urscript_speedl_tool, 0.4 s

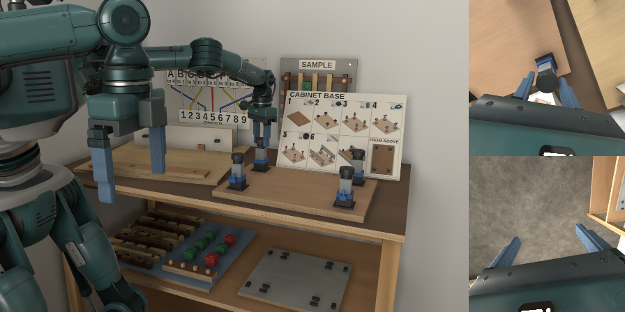R -139 189 530, 0 100 0, 37 0 93, 110. L 91 342 1325, 0 100 0, -49 0 87, 48. Base. Camera 462, 0 29 96, 100 0 0

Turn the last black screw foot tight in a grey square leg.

speedl(in_tool([0.000, 0.000, 0.000, 0.00, 0.00, 0.00]), a=5) # right
rq_move(0) # right
speedl(in_tool([0.001, 0.000, 0.002, 0.00, -0.01, 1.78]), a=5) # left
rq_move(186) # left
set_base([0.000, 0.000, 0.000])
